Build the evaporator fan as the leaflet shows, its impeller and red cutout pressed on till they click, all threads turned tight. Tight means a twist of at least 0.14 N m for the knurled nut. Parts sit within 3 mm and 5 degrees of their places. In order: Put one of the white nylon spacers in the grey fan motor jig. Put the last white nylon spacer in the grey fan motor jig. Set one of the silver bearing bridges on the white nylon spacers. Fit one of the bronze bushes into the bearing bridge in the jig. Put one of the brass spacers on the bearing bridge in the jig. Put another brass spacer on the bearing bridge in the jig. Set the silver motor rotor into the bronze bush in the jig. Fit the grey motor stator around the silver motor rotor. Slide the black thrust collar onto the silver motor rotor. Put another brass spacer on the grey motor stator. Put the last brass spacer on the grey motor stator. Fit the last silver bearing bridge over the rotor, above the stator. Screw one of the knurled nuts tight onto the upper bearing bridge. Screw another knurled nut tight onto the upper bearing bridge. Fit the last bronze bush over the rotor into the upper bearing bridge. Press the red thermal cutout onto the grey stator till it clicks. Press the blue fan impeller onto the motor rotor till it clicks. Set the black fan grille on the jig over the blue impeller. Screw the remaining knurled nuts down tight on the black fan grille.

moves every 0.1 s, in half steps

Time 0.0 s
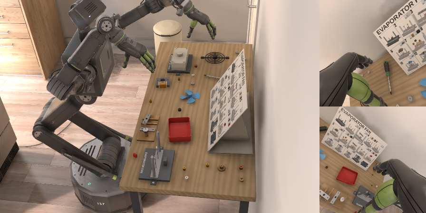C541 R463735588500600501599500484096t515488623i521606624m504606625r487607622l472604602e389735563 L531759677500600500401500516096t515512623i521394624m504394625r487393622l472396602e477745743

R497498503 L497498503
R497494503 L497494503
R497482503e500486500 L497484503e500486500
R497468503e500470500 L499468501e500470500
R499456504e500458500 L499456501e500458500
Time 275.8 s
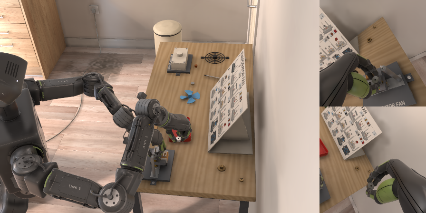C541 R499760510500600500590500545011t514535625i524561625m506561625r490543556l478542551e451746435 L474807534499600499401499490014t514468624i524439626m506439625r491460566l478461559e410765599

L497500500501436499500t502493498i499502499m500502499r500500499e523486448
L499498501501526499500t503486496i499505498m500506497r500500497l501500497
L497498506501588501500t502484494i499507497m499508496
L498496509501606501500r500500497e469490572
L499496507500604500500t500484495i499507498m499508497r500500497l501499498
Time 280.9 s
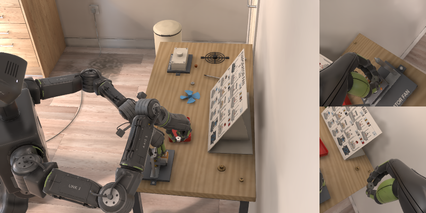C541 R499760510500600500590500545011t514535625i524561625m506561625r490543556l478542551e451746435 L474808534499600501415499553010t517465624i524439625m505441624r490460560l479461554e406763607

L499496501499584499500t499485495r500499497l500499498
L499496501497570500500t499491497i500504499m500503499r500500499l500500499
L499498501497538500500t500499500i500501500m500501500r500500501l500500501
L497498500499500499500t500502500i500498500m500498500e501494501
L497496500500458500500t500504500i500496500m500496500e496486513
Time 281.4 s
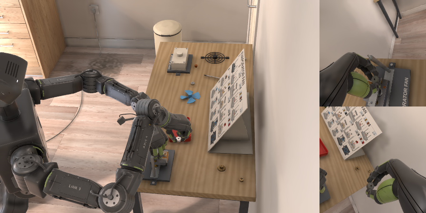C541 R499760510500600500590500545011t514535625i524561625m506561625r490543556l478542551e451747435 L474808534500600500447500585013t517467624i524439625m505440624r490460560l478460554e407763606

L497496500500430500500i500496500m500495500e495492512
L497496500500418500500m500497500
L497498500500414500500t498497500i500503500m501502501r500500506l500501505
L497498500499406499500t498496500e514514470
L497498500499396499500i500504500m501504500
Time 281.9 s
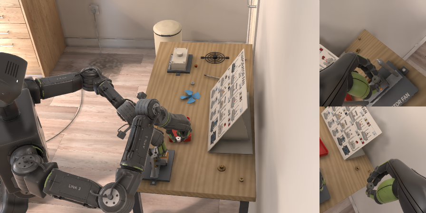C541 R499760510500600500590500545011t514535625i524561625m506561625r490543556l478542551e451746435 L474808534500600500404500527016t515468624i524437625m506438625r490460564l478461558e408762605

L496498499500388500500t500501500i500504500m500504500
L497498497500388500500t501496499i499502499m500502499e535498415
L497498497500452500500t502489497i499504499m500504498r500500498l501499498
L496498502501542501500t503482494i499505498m499507496r500500497e489486536
L497498506501598501500t502484495m499508496l501499497
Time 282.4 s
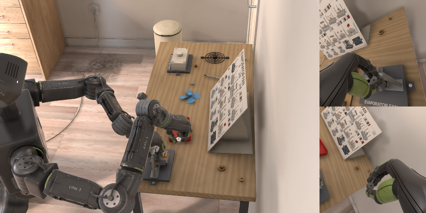C541 R499760509500600500590500545011t514535625i524561625m506561625r490543556l478542551e451746436 L474808533500600500403500477012t516466624i523440625m506439625r490460564l479461558e412762597

L499496507500610500500t501486496r500500497e470488568
L499496504499606499500t499485495i499506498m500509497r500500497l500500498e475482553
L500496503499594499500t498485495l500500498
L500496503500586500500i499507498r500500497l500499498
L500498503500584500500t497485495l500499498
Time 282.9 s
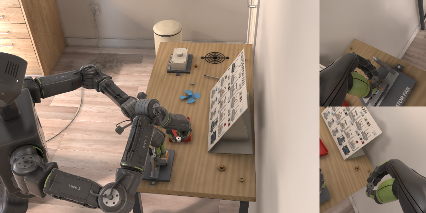C541 R499760510500600500590500545011t514535625i524561625m506561625r490543556l478542551e451746435 L474808534499600501423499563011t518465624i524439625m506440625r490460560l479460554e407760608

L500498503497574500500
L500498503496544499500r500499498l500499498
L499498501499516499500
hold
Lt496485494r499499498l500499499
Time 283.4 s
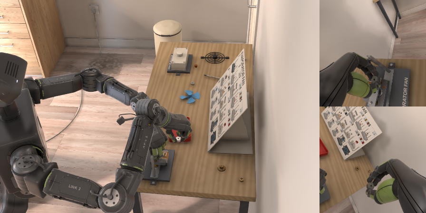C541 R499760510500600500590500545011t514535625i524561625m506561625r490543556l478542551e451746435 L474808534500600500449500586011t517466624i524440625m506440625r490459557l478459552e407762606

Lt497489497i499504499m500506498r500499499l500500499
Lt499497499i500501499m500502499r500500501l500501500
L499498501499494501500t501501500i500498500m500499500l500501501
L499498501499464501500t501503500i500496500m500497500r500501501l500500501
L497498500500434500500t500504500i500495500m500495500e493504510
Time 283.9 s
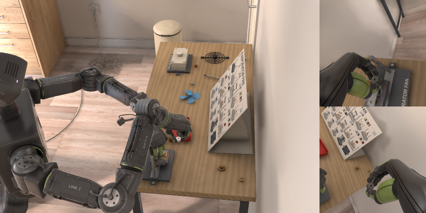C541 R499760510500600500590500545011t514535625i524561625m506561625r490543556l478542551e451746435 L474808534499600500440500580015t517468624i524438625m506438626r490459558l478459552e407761607

L496498502500418500500i500497500m500496500e494518503
L497496500500414500500t498498500i500501501m500503500r500501506l501502506
L499496499500406500500t498495500i500503501m500505500r500501508l501502508e513520468
L497496497500396500500i500504500m500506500
L496498499500388500500t499499500i499504500m500502500
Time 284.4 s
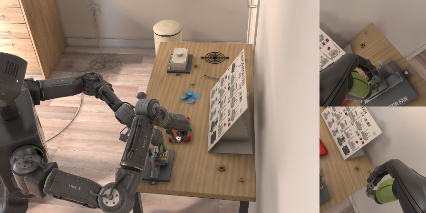C541 R499759510500600500590500545011t514535625i524561625m506561625r490543556l478542551e451746435 L474808534499600499400499509015t515468625i524438626m506439626r490460565l479461559e408766602

L497500497501386499500t501494498i499503499m500503498l501500500e536502411
L496500499501444499500t502488496i499505498m500505497r500500498l500500497e521488454
L496498502500534500500t503482494i499507497m500507496r500500497
L499496504501594501500l501500497
L499496504500610500500t502489497i499504499m500505498r500500497l501499498e472486569
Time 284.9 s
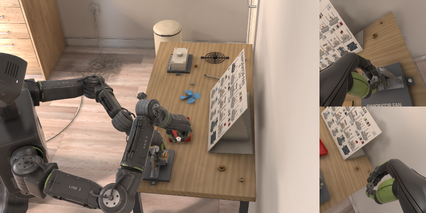C541 R499760510500600500590500545011t514535625i524561625m506561625r490543556l478542551e451746436 L474808534499600500400499495011t516466624i524440625m507441624r490460563l479461557e410765600

L500496503500606500500t500487496i499506498m499506498r500500497l501499498
L500496500500596500500t500486495i498507498l500500498e484488532
L500496500499588499500t499485495i498509498r500500497l500500498
L499498501499584499500i499508498l500500498e501492501
L497498503499574499500r500499497l500500498
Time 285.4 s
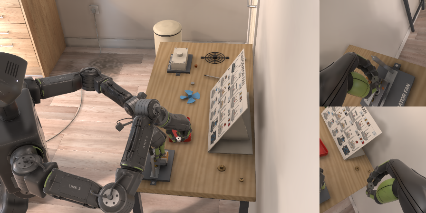C541 R499760510500600500590500545011t514535625i524561625m506561625r490543556l478542551e451747435 L474808534500600500432500574010t517466624i524439625m505441625r491460559l479460554e406762608

L497498500497548500500l500499498
L497498500
Lt498485494r499499499
hold
Lt499489496i498505498m500504498l500499499
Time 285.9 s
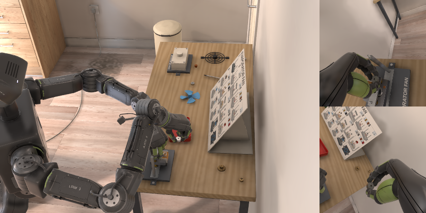C541 R499760510500600500590500545011t514535625i524561625m506561625r490543556l478542551e451747435 L474808534500600499449501586010t516465624i524440625m506441625r490459557l479459552e407763606

Lt500496499i499502499m500502499r501500500l500500499
L497498500500496500500t501501500i500499500m500499500l500501500
L497498500501472501500t501503500i501497500m500497500l500501501
L497498500501446501500t501504500i501495500m500495500
L496498502501432499500
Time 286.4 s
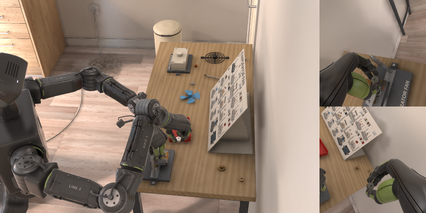C541 R499760510500600500590500545011t514535625i524561625m506561625r490543556l478542551e451747435 L474808534499600500438500578016t516469624i524438625m505439625r491459557l478459552e407761608

L496498502499426499500t500502500i500497500
L497496500500420500500i499499500m500498500r499501502l501501502
L499498499500416500500t498496500i499505500m501504500r499501509l501502508e517490472
L497498497500412500500i499505500
L496498499500416500500i500505500
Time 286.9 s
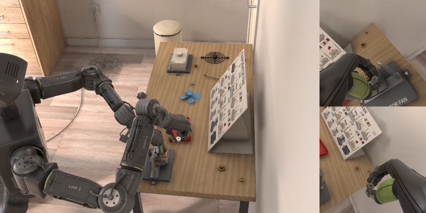C541 R499760510500600500590500545011t514535625i524561625m506561625r490543556l478542551e451747435 L474808534500600500400500509016t515469624i524438625m506438625r490460564l479461558e409759603

L496498499500446500500t500501500i500505500m500504500
L496498502500478500500t501495499i499503499m500503499
Lt502484495i498507497m499509496r500500498l500499498
L494498503500506500500t503475490i498510495m499513493r500500497l501500497
L497498503500538500500t504472488i498513495m499516492l501500497
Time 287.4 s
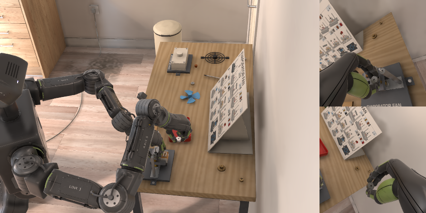C541 R499760510500600500590500545011t514535625i524561625m506561625r490543556l478542551e451747436 L474808533500600500401500486013t515467624i523440625m507437626r490460564l479461558e411759599

L499498504501572501500r500500497l501500497e479496543
L499496507500588500500t503475490r500500497
L500496506500588500500t501475490l500500498
L500496506499582499500m498514494r500500497l500500498
L499496504499576499500
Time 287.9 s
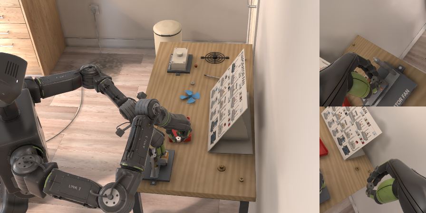C541 R499760510500600500590500545011t514535625i524561625m506561625r490543556l478542551e451746435 L474808534499600501417499555010t517465624i524441625m507439625r490460560l479461554e407759608

L499496504499572499500t499475489r500499497l500499498
L502498504499566499500t498481493i498509497m500510496r500499499
L500498503497544500500t499494498i499503499m501504499r500500501l501500500
L500498503497512500500t499501500i500499500m501499500l500501501
L499498501500474500500t499503500i500497500m500496500
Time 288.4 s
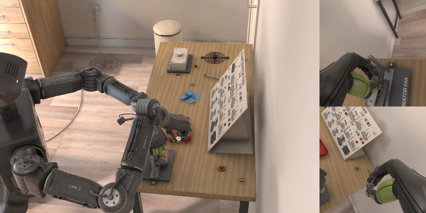C541 R499760510500600500590500545011t514535625i524561625m506561625r490543556l478542551e451746435 L474808534499600499448500586012t519466624i524439625m506439625r491460559l479461553e407762606

L499496501501446499500t499504500i500496500m500495500
L499496501499432499500e499474510
L497496500499428499500m500498500
L496498499500422500500t499502500i500499500r500500502l501500502
L497498497499416501500t497496500i500504500m500505500r500500507l501500506
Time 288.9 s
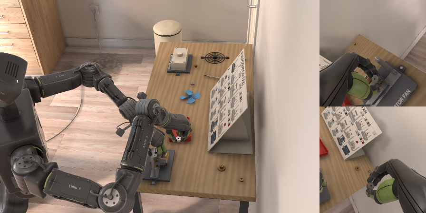C541 R499760510500600500590500545011t514535625i524561625m506561625r490543556l478542551e451747435 L474808534500600500409499541020t518470624i524435625m506434625r490460560l479461554e407757608

L499498499499410499500t497497500
L497498500499414499500i500504500m500505500e525500449
L496498499500446500500t500502500i500505500m500505500
Lt501500500i499501500m500502499
L496500502500496500500t502489497i499504498m500507496r500500499l500500499
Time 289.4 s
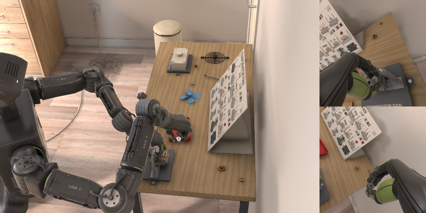C541 R499760509500600500590500545011t514535625i524561625m506561625r490543556l478542551e451746435 L474808534500600500401500485016t515470624i524441626m506438627r491460566l479461560e412757599

L494498503500506500500t502478493i498509496m499512494r500500497l500500497
L494496503500538500500t503475491i498511496m499514494
L497496503501572501500t501480493i498509497m499513494r500500497l501500497
L499496504500586500500t501479492i498511496m499514494r500500497l501499497
L499496504500586500500t501476490i498513495m499513493
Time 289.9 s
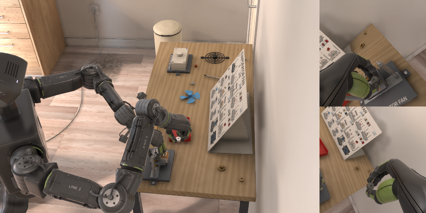C541 R499759510500600500590500545011t514535625i524561625m506561625r490543556l478542551e451746435 L474808534499600500404499528011t516466624i523441625m506440625r491460562l479461556e408757606

L499496504499580499500t501475489r499500497l500500498
L499496504499576499500i497514495m500513494r499500497l500500498
L499496504499574499500t499476490l500500498
L500496503499568499500t497477490r500499498l500499498
L500496503497542500500
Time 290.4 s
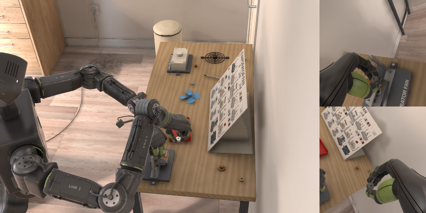C541 R499760510500600500590500545011t514535625i524561625m506561625r490543556l478542551e451746435 L474808534500600500439499579010t519465623i524440625m506440625r490460558l479460553e407760607

L499496501497516500500
Lt494484494i498512495m500507496r500499498l500499499
Lt494482493i498513495m500508496
Lt494479491i498514494m500509495r500499499l500499499
Lt497476490i497515494m500510495r500498499
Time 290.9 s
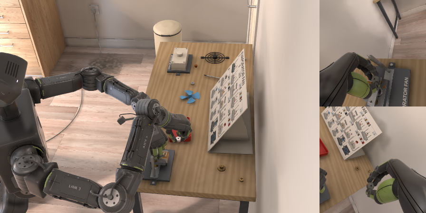C541 R499760510500600500590500545011t514535625i524561625m506561625r490543556l478542551e451746435 L474808534500600499449501586009t516465623i524440625m506441625r490458556l478459551e407761607

Li497515494
Lt498485495i498509497m500506497r500499500
Lt500498499i500502499m500501499r500501500
L497496500500490500500t500502500i500498500m500498500
L497496500501462501500t500504500i500496500m500496500r500501500
L497496500500438500500t500504500i500496500m500495500e498472511
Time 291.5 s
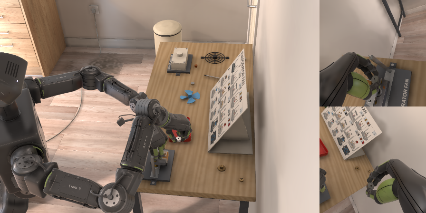C541 R499760510500600500590500545011t514535625i524561625m506561625r490543556l478542551e451746435 L474808534499600500439500579015t516468624i524437625m505439625r490458556l478458551e407759608

L497498500500430500500
L494498500500426500500m500497500r500501501l500501501
L496498499500420500500t499501500i500499500r500501502l501502503
L499496499500416500500t499497501i499504500m501504500r500501510l501502509e520492467
L497498500500412500500t499492501m501504500
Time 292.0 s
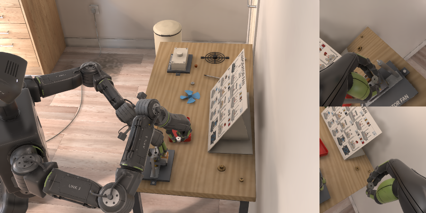C541 R499760510500600500590500545011t514535625i524561625m506561625r490543556l478542551e451746435 L474808534499600500402499521020t515471624i524435625m506436625r491460559l479461554e409755605

L496500499499422499500t500497500i500504500m501504500
L496498499499456499500t500501500i500505500m500504500
Lt502491497i500503499m499505498
Lt503479493i498508497m499510496r500500497l500500497
L496500502501514501500t504471488i498511495m499514493
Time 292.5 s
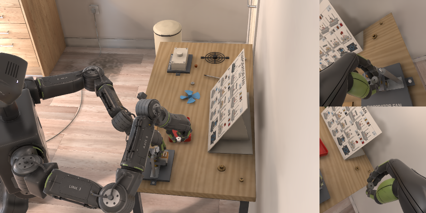C541 R499760510500600500590500545011t514535625i524561625m506561625r490543556l478542551e451746436 L474808534500600499401500486014t515468624i524440625m506437626r490459565l479461559e412755599

L497500503501548501500t504470488i498512495m499515493l501500497e487494529
L499498504500576500500r499500497l501499498
L499496504500586500500i497513495m499511495l501499498
L500498503499584499500t501474488r500500497l500500498
L500498500497580500500r500500497l500500498
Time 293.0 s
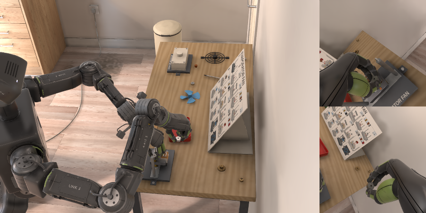C541 R499760510500600500590500545011t514535625i524561625m506561625r490543556l478542551e451746436 L474808534500600500411499546008t520464624i523439625m505442624r490460561l479460555e407755608

L499498501499574499500t496475489i498515494l500500498
L499498501499572499500i498516494m501508496r500499497l500499498
L497498500500560500500
L497498500500536500500t494475489l500499498
hold
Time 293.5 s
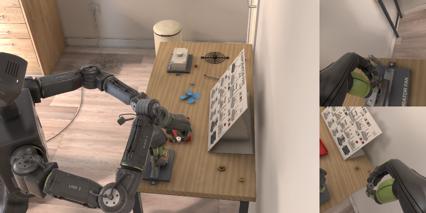C541 R499760510500600500590500545011t514535625i524561625m506561625r490543556l478542551e451746435 L474808534499600500449500586008t520464624i523439625m506442624r490459557l478459552e407759607

Lt493475489r499499499l500499499
hold
Lt495485494i499509497m500505498r500499500
Lt500497499i500502499m500501499r501501500
L497498500500490500500t501502500i500498500m500498500l500501500
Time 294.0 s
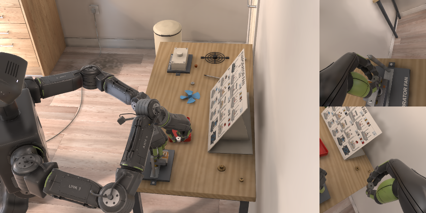C541 R499760510500600500590500545011t514535625i524561625m506561625r490543556l478542551e451746435 L474808534499600500449500586010t519465624i524439625m506441624r490458557l478458551e407759607

L496498499500464500500t501503500i499496500m500496500
L496498499500440500500t500504500i499495500m500495500
L497496500500430500500m500497500e500468506
L497496500499426499500i500499500
L497496500500420500500t498502500m500499500r499500503l500500501
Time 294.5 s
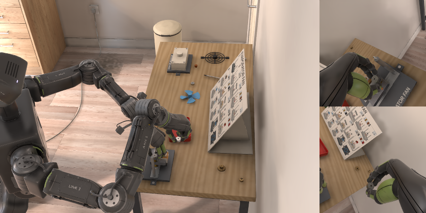C541 R499760510500600500590500545011t514535625i524561625m506561625r490543556l478542551e451747435 L474808534499600500417499556019t519469624i523434625m506436624r491459556l478459551e407753608

L499496499500414500500t496497500i501508500m501502501r499501510l501502509
L499498499500410500500i501510500
L497500500499424499500i500504500m500503501r500500506l501501506e525496449
L496500502500456500500t499502500i499499500m500504500
Lm500505500
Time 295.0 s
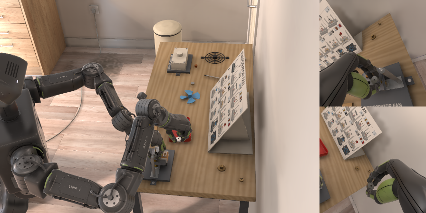C541 R499760509500600500590500545011t514535625i524561625m506561625r490543556l478542551e451747435 L474808534500600500401500486015t515469624i524439625m506439625r490460566l479461560e412752599

Lt501497499i499503499m500501499
L496500502500514500500t502485496i499509498m499506497r500500498l500500498
L496498502500550500500t503475491i498514495m499510494r500500497
L497496503500578500500t503472489i498516494m499512494r500500497l501500497
L497496503500586500500r500500497
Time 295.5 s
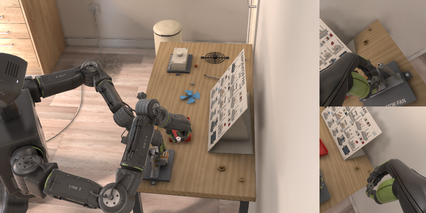C541 R499760510500600500590500545011t514535625i524561625m506561625r490543556l478542551e451746436 L474808534499600500401499517009t517465623i524440625m505442624r490460563l479461557e409752605

L499496501499586499500t500475489r500500497l501499497
L500496500499580499500t498476490i496516494r500500497
L499496499499574499500m501508496r500500497l500500498
L497496500499572499500t495477490i496517493r500499497l500500498
L497498500499560499500
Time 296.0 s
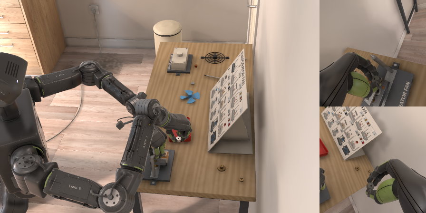C541 R499760510500600500590500545011t514535625i524561625m506561625r490543556l478542551e451747435 L475808534499600500437500578008t521464623i523439626m506443623r490460559l479460554e407756608

L496498499499534499500
Lt493476489m500507497r500499498l500499498
hold
Lt492476489
Lt491476489r499499499l500499499
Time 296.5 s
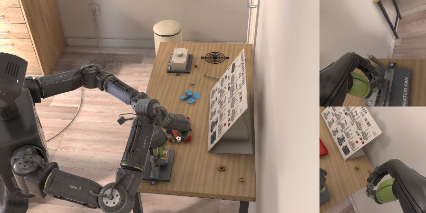C541 R499760510500600500590500545011t514535625i524561625m506561625r490543556l478542551e451747435 L475808534500600499449501586008t521464623i523439625m505443624r490458557l479459551e407758607

hold
Lt494485494i499511496m500504498r500499500
Lt500497499i500502499m500501499r501500500l500501500
L496498499503492500500t501501500i500498500m500499500
L496498499501464501500t501503500i499496500m500496500r500501500e499474507
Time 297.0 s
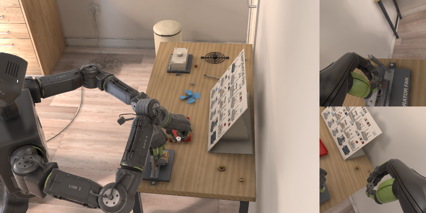C541 R499760510500600500590500545011t514535625i524561625m506561625r490543556l478542551e451747435 L475808534500600500447500585011t520466624i524439625m505442624r491458556l478459551e407757607

L494496500500440500500t500504500i499495500m500495500
L496496502500430500500
L497498500501426499500
L497498500501422499500t499501500m500498500r500501502l500500502
L497498500500416500500t495497501i501510500m501502502r500501510l501502509
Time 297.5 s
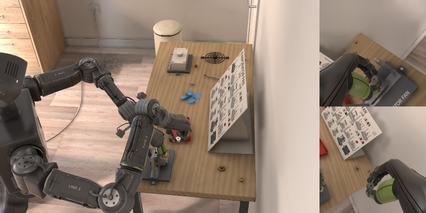C541 R499759510500600500590500545011t514535625i524561625m506561625r490543556l478542551e451747435 L474808534500600500410499544019t520470624i523434625m505438624r490459556l478459551e408750607

L497498500499410499500t495497501m501502502
L497498500499420499500i501506500m501503501
L497498500500454500500t499500500i500500499m500505500
Lt501490497i499505498m500506497r500500499l500499499
Lt502479492i498511496m499511494r500500497l500500498
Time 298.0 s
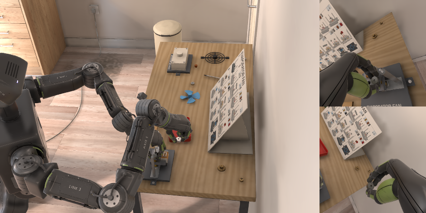C541 R499760509500600500590500545011t514535625i524561625m506561625r490543556l478542551e451746435 L475808534500600500401500485014t515469625i524441625m506437627r490460566l479461559e412751599

L494498503500516500500t504470487i497516494m499516491l501500497e496492510
L496498504500550500500r500500497l501499497
L496496504500578500500t503473489m499517492r500500497l501499497
L497496506500588500500
L499496504500586500500m499514494r500500497l500500498
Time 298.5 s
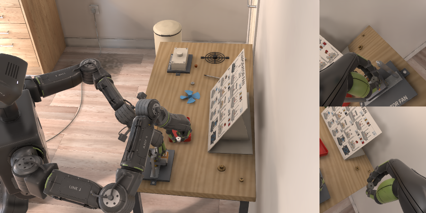C541 R499759510500600500590500545011t514535625i524561625m506561625r490543556l478542551e451747436 L474808534499600500406499533009t519465624i524442625m505440625r491460561l479460555e408751607

L499496504500578500500
L499496504499572499500t495476489i497515494m501512494r499500497l500500498
L499498504499572499500
L497496503499562499500t490478490i496516493r500499498l500499498
L494496500497536500500t487479490i495518492m501509495e505512488
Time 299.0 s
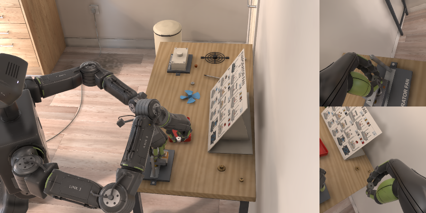C541 R499760510500600500590500545011t514535625i524561625m506561625r490543556l478542551e451747436 L475808534500600500445500583004t527461622i526441626m505443624r490460558l479460552e407756608

L494496500t484479490m500508496r500499499
hold
Lt485478490i495515494r499499499l500499499
hold
Lt485479490i495513494r500499499
